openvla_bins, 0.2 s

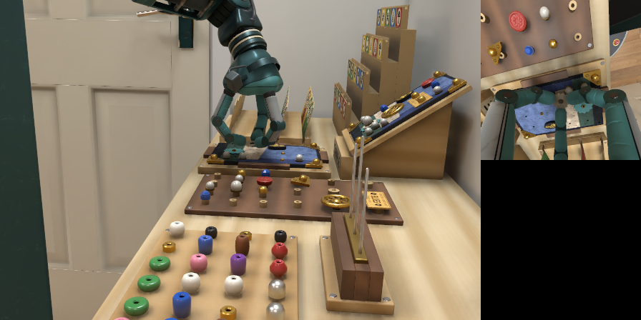R 20 -24 876, -1 96 26, -64 -21 74, 20, tips 0 -19 136, 16 9 136, -16 9 135. Base. Camera 248, 2 -96 -27

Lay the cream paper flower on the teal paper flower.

114 126 146 128 128 128 10 128 128 128 128 128 128 127 128 128 128 128 128
